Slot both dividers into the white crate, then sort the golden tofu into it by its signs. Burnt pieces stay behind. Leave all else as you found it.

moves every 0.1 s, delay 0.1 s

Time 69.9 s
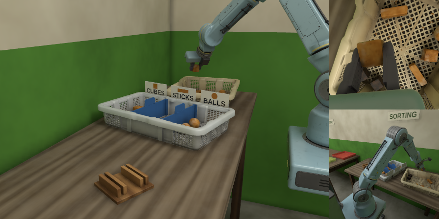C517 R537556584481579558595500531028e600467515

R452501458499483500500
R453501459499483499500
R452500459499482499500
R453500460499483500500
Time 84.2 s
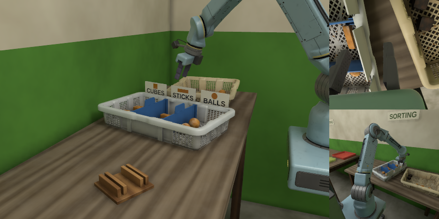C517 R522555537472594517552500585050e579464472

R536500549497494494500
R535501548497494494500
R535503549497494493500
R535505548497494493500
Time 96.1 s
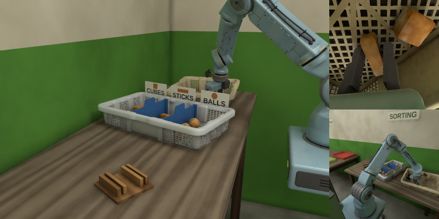C517 R563589571501598520575486564026e568482502

R498500498
R498499499
hold
hold
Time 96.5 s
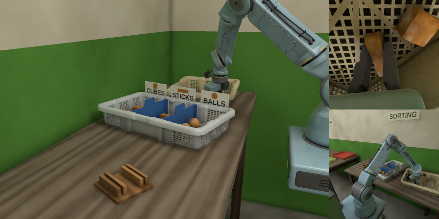C517 R562589570501598520575486564017e567482502

hold
R500489500
R500476500
R500462500
R498453498
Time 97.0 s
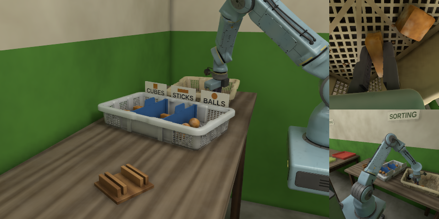C517 R562584570501598520575486564017e568480499

R494446493
R487445487e515478471
R478451478501498502500
R470461470502496504500
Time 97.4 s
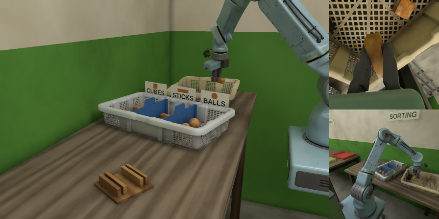C517 R559562567501598520575486564017e574470488

R462474463503495506500
R458485459504495507500
R456493457504495508500
R456498456503494508500
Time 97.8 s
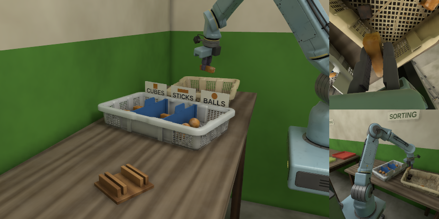C517 R544549552491597524572489569017e579464473

R457500457503494508500
R457500457503495508500
R456501456503495508500
R456503456503494509500
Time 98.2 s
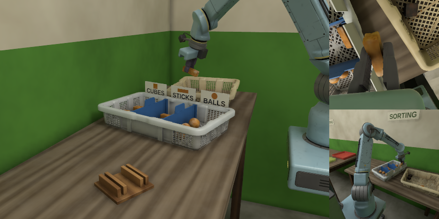C517 R524549532478593528567494574017e580463461

R458505458503495509500e491508474
R463506463502496507500e487513471
R470506470502496506500e490511478
R479505479502497504500
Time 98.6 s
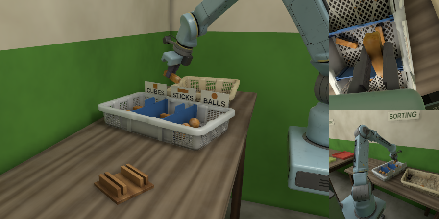C517 R506550514464589529562499579017e576467449

R489503489
R496501496500499501500
hold
R501500501
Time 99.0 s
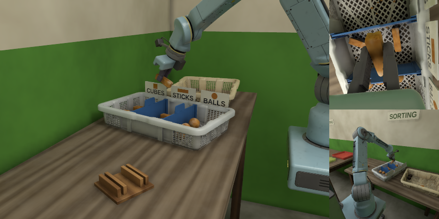C517 R500552508460587530559499581017e574469445

hold
R500505500499500499500
R499515498498500497500
R498527496496500495500
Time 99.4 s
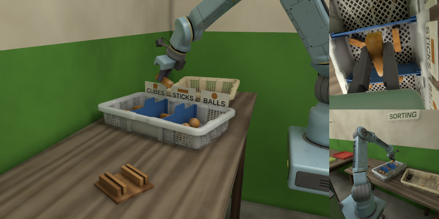C517 R500553509460587529559500581017e574469446

R498537493495500493500
R498543494495500493500
R498546494495500494500
R499544496496500495500
